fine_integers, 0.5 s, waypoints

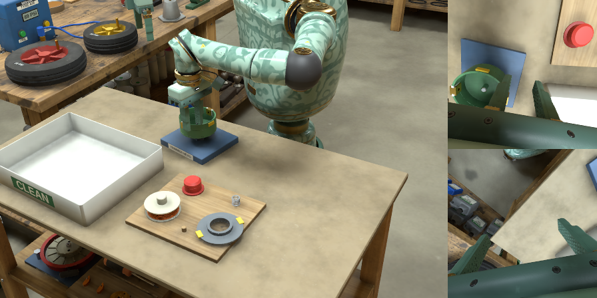R 452 -143 240, 0 0 -100, 0 100 0, 110. L 455 271 125, 1 0 -100, 91 41 1, 36. Base. Camera 825 1411 826, -31 -78 -55, -92 40 -4
45194,-14307,24044,4,-31402,-9,11000,45477,27118,12527,16986,26389,75,3551,0,0,0

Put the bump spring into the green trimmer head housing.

45182,-14306,24048,4,-31408,1,11000,44021,45320,8678,16778,26548,124,3551,11,-3,-2
